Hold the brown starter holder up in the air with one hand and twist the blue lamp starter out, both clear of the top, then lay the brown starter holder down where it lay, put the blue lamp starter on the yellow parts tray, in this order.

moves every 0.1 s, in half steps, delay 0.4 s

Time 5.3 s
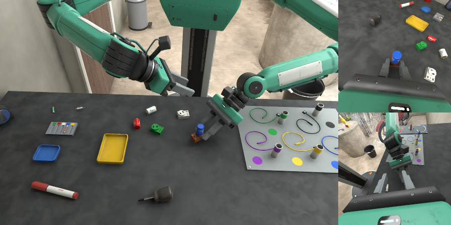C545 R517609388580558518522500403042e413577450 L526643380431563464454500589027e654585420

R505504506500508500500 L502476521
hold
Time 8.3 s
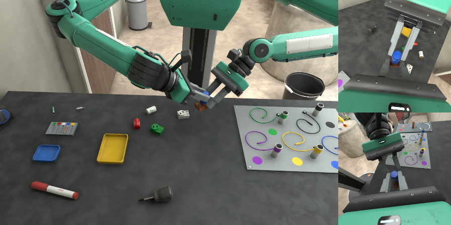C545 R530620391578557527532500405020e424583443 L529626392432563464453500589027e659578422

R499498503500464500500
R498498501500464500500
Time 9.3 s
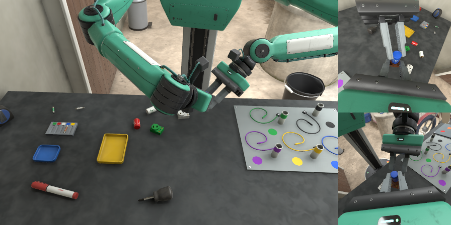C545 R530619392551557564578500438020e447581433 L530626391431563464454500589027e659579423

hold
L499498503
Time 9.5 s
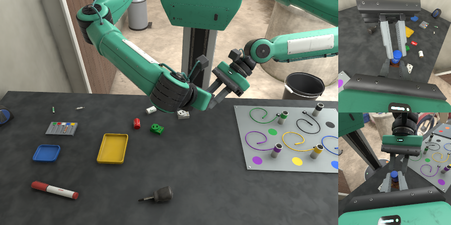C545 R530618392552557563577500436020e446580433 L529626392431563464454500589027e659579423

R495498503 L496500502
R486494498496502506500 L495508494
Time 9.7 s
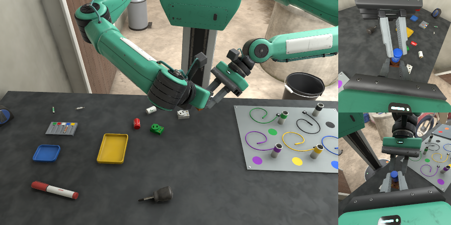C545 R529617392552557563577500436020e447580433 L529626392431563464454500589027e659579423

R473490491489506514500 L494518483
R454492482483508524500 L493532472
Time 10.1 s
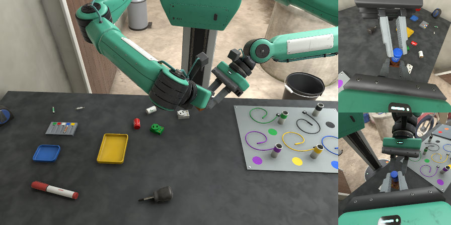C545 R529617391552558563577500436020e446579433 L529626391431563464454500589027e659579423

R424514477475510535500e464452513 L490556465e478520486
R425516478475510535500e469458513 L492556470e479522488
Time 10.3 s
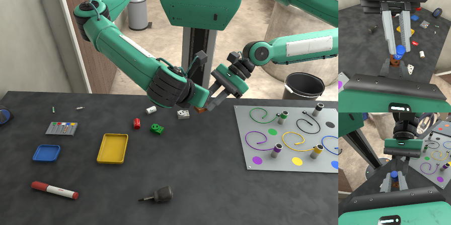C545 R526616390550564559575502434020e443576433 L528629389431563464454500589027e657580422

R425518478475510532500e469466515 L495556476
R423520479475510532500e473468513 L497552484
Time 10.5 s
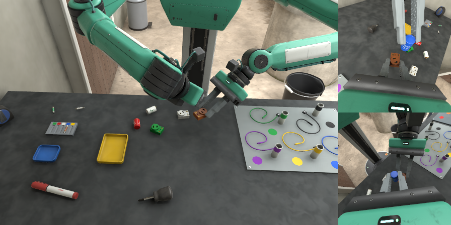C545 R519617387544574552572506431020e439570435 L527634385431563464454500589027e655583421

R425522478476512534500 L497544490
R426524480475512535500 L498534496
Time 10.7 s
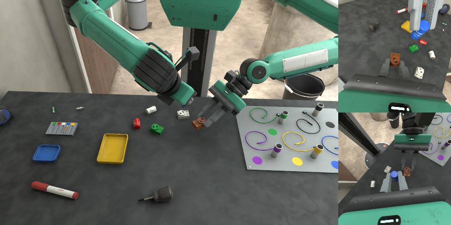C545 R511618384535583543569508428020e435566436 L526640381431563464454500589027e653585419

R426524480475510535500 L500524500
R426526480476510534500 L498512501
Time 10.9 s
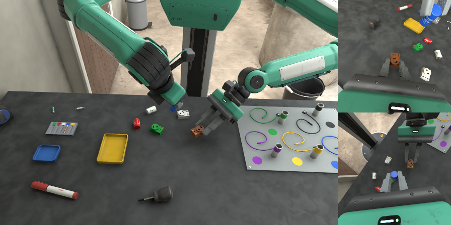C545 R503621382527590535565510425020e432562438 L526646378431563464454500589027e652588419

R429528481476510534500 L499504503500500500523
R429530481476510534500
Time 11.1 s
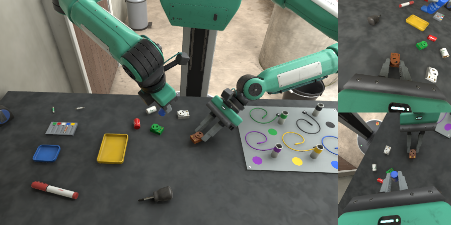C545 R495623380516595526560511421020e429559440 L526651377431563464454500589027e651590419

R430530483475512535500
R434536483475512535500
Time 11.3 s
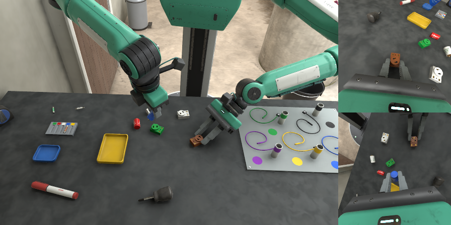C545 R488626377505599516556511418020e427557441 L526653377431563464454500589027e651592419

R437538484476510534500 L501492502
R441542484475510532500 L510472506
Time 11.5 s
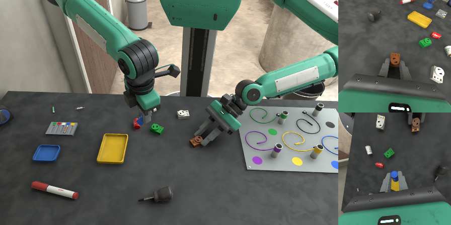C545 R480629375493599508552511415020e426555442 L526654377431563464454500589049e651592419

R447546488475510532500e519504489 L522444514
R461544492478508528500 L541412525
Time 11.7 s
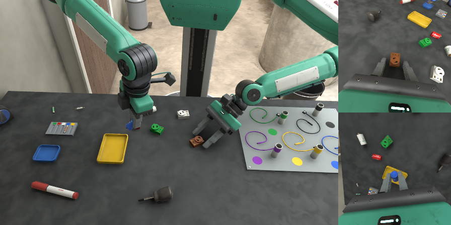C545 R473633373481598500547509412020e425554443 L526654377431563464454500589050e651592419

R473538495483508524500 L553392532e560424531
R484530499486506518500 L553406532
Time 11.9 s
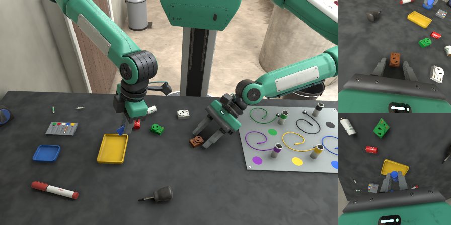C545 R466637371469595493542507410020e426554442 L526653377431563464454500589050e652590420

R491522500489504514500 L541432525
R496512500 L520466515
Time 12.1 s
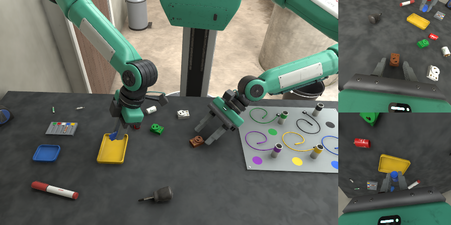C545 R461643370458590486539504408020e428554441 L529646379431563464454500589050e656585422

L505488506
hold
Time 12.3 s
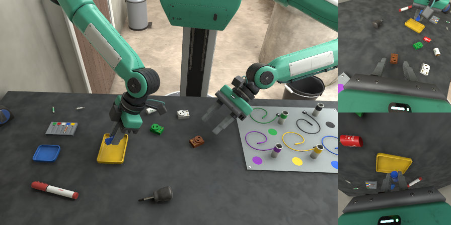C545 R459647369451585482536502407020e430556440 L535634382431563464454500589050e663578426

hold
R505510511
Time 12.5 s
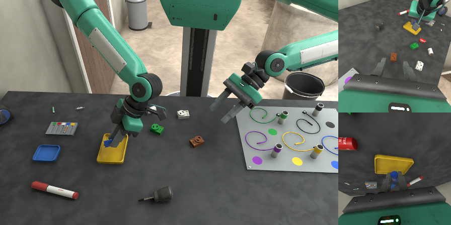C545 R458649369447582480535500406020e431557439 L539629384431563464454500589050e666575428

R512522516
R511526513
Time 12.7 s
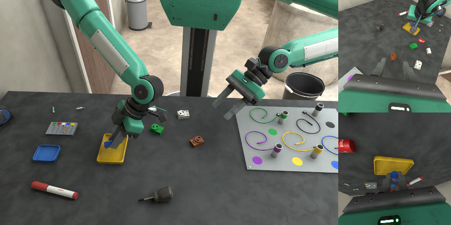C545 R458649369446582480535500406020e431557439 L540628384431563464454500589050e666575429

R503520507
R500510504
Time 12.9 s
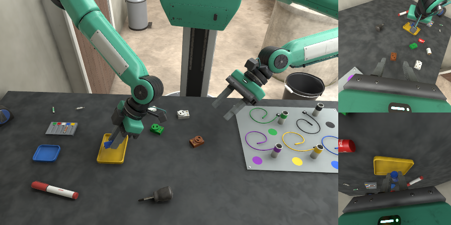C545 R458649369446582480535500406020e431557439 L540629384431563464454500589050e666575429

R499502503500500500514
L499496503
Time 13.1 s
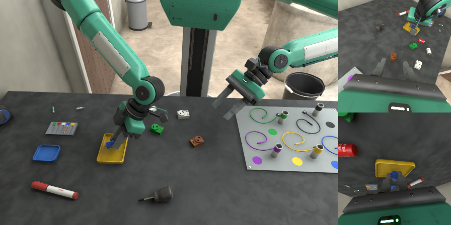C545 R459652371446582480535500406020e432559438 L540629384431563464454500589050e666575429

hold
hold
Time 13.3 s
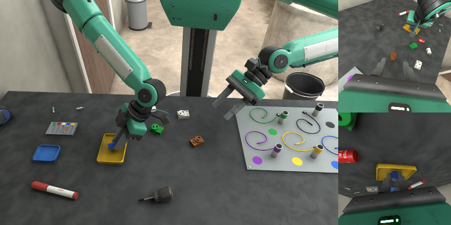C545 R460654371446582480535500406020e432560438 L540629384431563464454500589050e666575428

R499496503
R501478502
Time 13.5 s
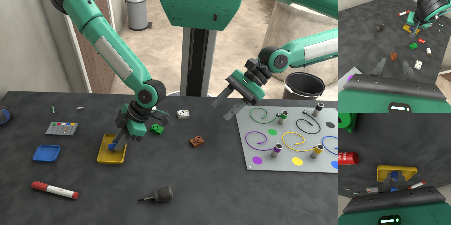C545 R460654371446582480535500406032e433560438 L539629384431563464454500589050e666575428

R502456504
R505430506
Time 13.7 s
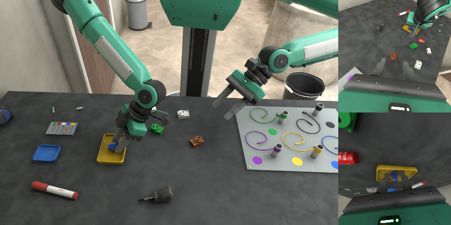C545 R460654371446582480535500406034e433560438 L540628384431563464454500589050e666575429

R510410506500502500526
R515400508
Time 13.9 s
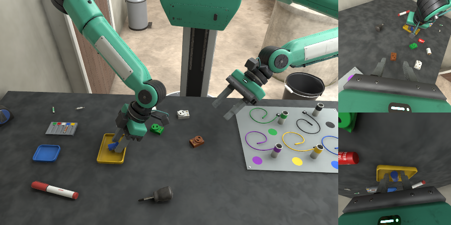C545 R460654371446582480535500406034e432559438 L540628384431563464454500589050e666575429

R518404509500500500500
R518424509
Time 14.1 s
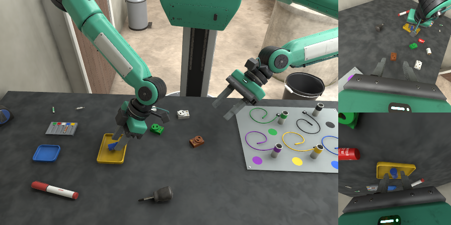C545 R460649371446582480535500406034e431555439 L540628384431563464454500589050e666575429

R512444507
R507470505
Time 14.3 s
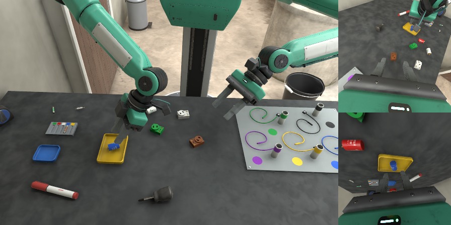C545 R462638372446582480534500406057e431549441 L540628384431563464454500589050e666575429

hold
hold
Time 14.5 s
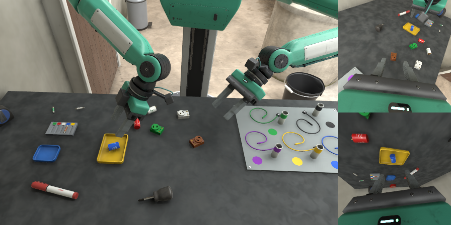C545 R464629372446582480535500406060e431544442 L540628384431563464454500589050e666575429

hold
hold
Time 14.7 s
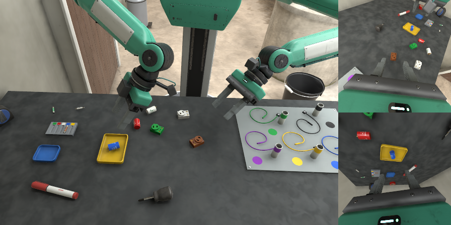C545 R465624373446582480535500406060e431542442 L540628384431563464454500589050e666575429

hold
hold
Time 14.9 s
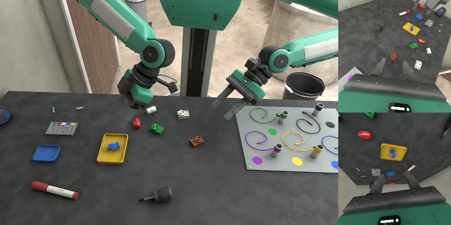C545 R465624373446582480534500406060e431542442 L540628384431563464454500589050e666575429

hold
hold
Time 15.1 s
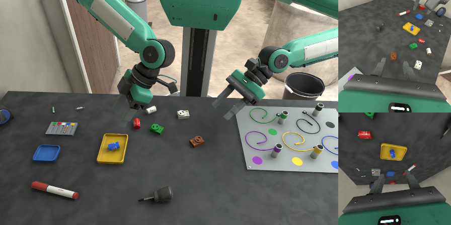C545 R465624373446582480534500406060e431542442 L540628384431563464454500589050e666575429

hold
hold
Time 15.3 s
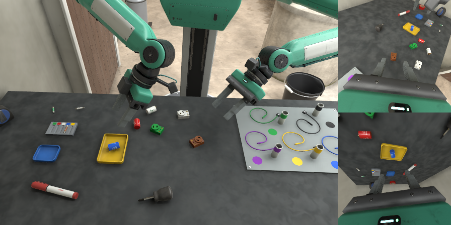C545 R465624373446582480534500406060e431542442 L540628384431563464454500589050e666575429

hold
hold
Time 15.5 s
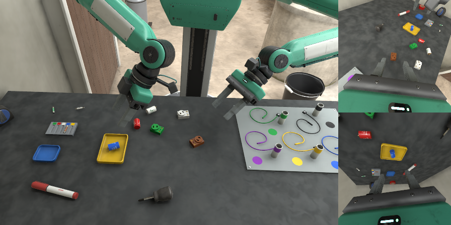C545 R465624373446582480534500406060e431542442 L540628384431563464454500589050e666575429

done
